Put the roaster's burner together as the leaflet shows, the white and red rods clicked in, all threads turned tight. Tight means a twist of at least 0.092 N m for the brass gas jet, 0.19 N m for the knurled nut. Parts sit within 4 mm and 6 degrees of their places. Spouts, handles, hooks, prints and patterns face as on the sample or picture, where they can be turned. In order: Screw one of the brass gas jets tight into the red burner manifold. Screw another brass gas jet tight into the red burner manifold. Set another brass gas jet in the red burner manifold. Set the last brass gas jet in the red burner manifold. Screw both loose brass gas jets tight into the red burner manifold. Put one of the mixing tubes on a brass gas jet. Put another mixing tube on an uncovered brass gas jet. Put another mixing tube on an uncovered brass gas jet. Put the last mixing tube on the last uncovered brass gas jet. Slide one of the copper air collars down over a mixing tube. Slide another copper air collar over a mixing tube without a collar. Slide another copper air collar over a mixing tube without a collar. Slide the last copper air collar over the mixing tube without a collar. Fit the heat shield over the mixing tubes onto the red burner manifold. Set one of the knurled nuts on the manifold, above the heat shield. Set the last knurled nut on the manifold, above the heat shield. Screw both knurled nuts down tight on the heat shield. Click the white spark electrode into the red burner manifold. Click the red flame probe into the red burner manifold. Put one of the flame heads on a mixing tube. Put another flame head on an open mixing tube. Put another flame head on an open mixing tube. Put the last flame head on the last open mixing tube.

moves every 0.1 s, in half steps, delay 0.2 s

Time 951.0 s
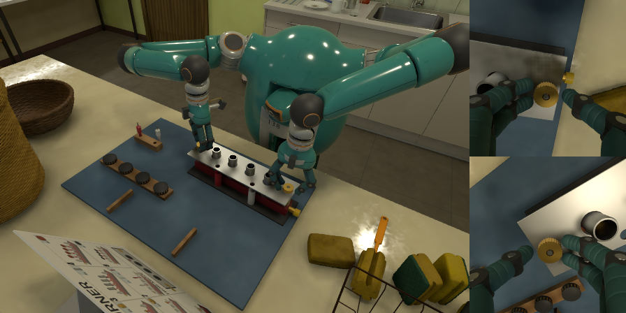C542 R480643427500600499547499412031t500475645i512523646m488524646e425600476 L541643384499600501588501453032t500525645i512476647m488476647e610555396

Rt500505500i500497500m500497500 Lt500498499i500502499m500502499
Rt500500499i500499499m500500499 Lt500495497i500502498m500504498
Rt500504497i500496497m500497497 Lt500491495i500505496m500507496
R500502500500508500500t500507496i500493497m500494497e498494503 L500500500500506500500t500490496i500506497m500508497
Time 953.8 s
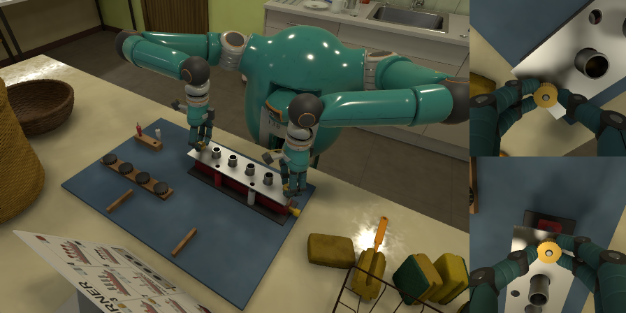C542 R480643426500600500544500590018t500482645i512517646m488516646e426591477 L540643385499600501486499599018t500518645i512483646m488482646e616578385

R499500502500604500500 L502500501500602500500
R499500502500604500500 L502500501500602500500
R499500502500602500500 L501500498499604502500
R499500502500594500500 L501500498499596502500
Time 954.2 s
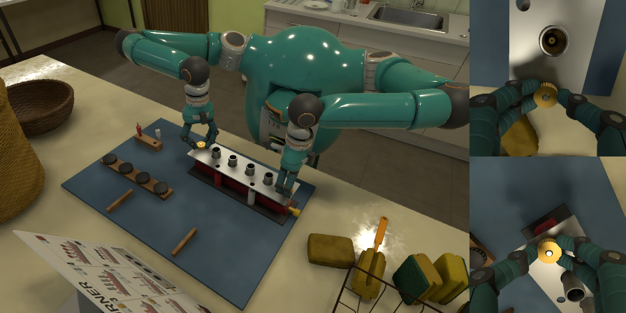C542 R480643427500600500594500534018t500482645i512517646m488516646e426589477 L541643385499600501559500581018t500518645i512483646m488482646e616580385

R499500502498560499500 L500498500500560500500
R499500502500522500500 L500500500
R497500501500504500500
hold
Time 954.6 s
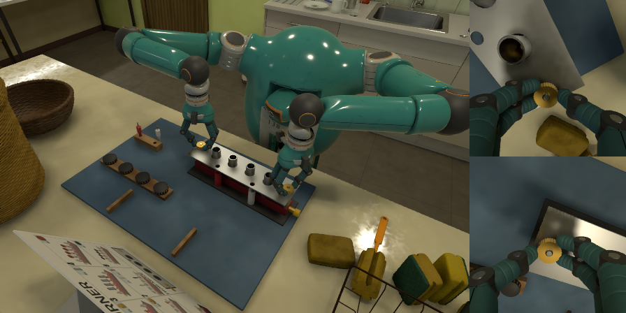C542 R480643427501600499598499479018t500482645i512517646m488517646e425589478 L541643385499600501593501537018t500518645i512484646m488482646e616583384

Rt500507498i500494498m500495499 Lt500492498i500504499m500507498
Rt500502499i500498499m500498499 Lt500497499i500501499m500502499
Rt500499500i500501500m500501500 Lt500501500i500499500m500499500
Rt500497500i500502500m500502500 Lt500502500i500498500m500498500
Rt500496500i500503500m500503500 Lt500503500i500497500m500497500
Rt500496500i500503500m500503500 Lt500504500i500496500m500496500
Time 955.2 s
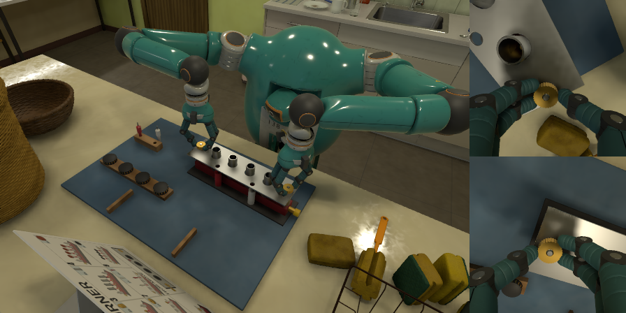C542 R479643427501600499598499479021t500481645i512519647m488518647e425589478 L541643385499600501593501538021t500520645i512482646m488481647e616583384

Rt500498500m500503500 Li500496500
Rt500499500i500502500m500503500 Li500497500
R502498501500498500500t500499501e502492501 L500498500500498500500t500501500i500498500
R502492501500484500500 L500492500500486500500t500501500i500498500
